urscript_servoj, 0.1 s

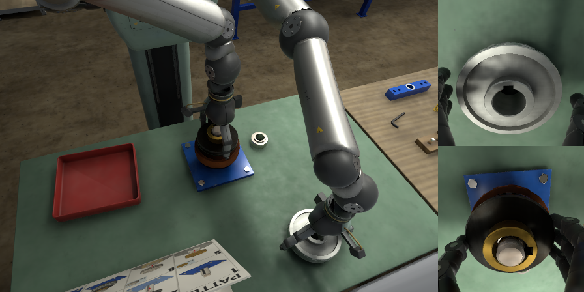R joints 119 -2 -116 110 -55 19 20, 403 55 122, -1 -1 -100, -100 -1 1, 109, tips 0 -65 145, 23 57 147, 0 62 146, -23 56 147. L joints 93 2 -142 31 -59 45 -138, 720 204 33, -1 0 -100, 1 -100 0, 126, tips 0 88 137, 23 -83 141, 0 -84 141, -23 -87 139. Torso joints 681. Base. Camera 855 -131 716, -56 24 -80, 35 94 4
servoj([2.0821, -0.0344, -2.0301, 1.9141, -0.9675, 0.3365, 0.3528]) # right
rq_move(34) # right
set_thumb([0.000, -0.065, 0.145]) # right
set_index([0.023, 0.057, 0.147]) # right
set_middle([0.000, 0.062, 0.146]) # right
set_ring([-0.023, 0.056, 0.147]) # right
servoj([1.6182, 0.0295, -2.4842, 0.5429, -1.0307, 0.7818, -2.4164]) # left
rq_move(0) # left
set_thumb([0.000, 0.088, 0.137]) # left
set_index([0.023, -0.083, 0.141]) # left
set_middle([0.000, -0.084, 0.141]) # left
set_ring([-0.023, -0.087, 0.139]) # left
set_torso([0.681])
set_base([0.000, 0.000, 0.0000])

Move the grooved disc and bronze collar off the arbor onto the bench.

servoj([2.1200, -0.0174, -1.9985, 1.9167, -0.9883, 0.3796, 0.3490]) # right
rq_move(64) # right
set_thumb([0.000, -0.032, 0.148]) # right
set_index([0.023, 0.037, 0.147]) # right
set_middle([0.000, 0.041, 0.148]) # right
set_ring([-0.023, 0.036, 0.147]) # right
servoj([1.6189, 0.0327, -2.4778, 0.5489, -1.0313, 0.7732, -2.4163]) # left
set_thumb([0.000, 0.075, 0.145]) # left
set_index([0.023, -0.072, 0.147]) # left
set_middle([0.000, -0.072, 0.147]) # left
set_ring([-0.023, -0.077, 0.146]) # left
set_base([0.000, 0.000, 0.0001])
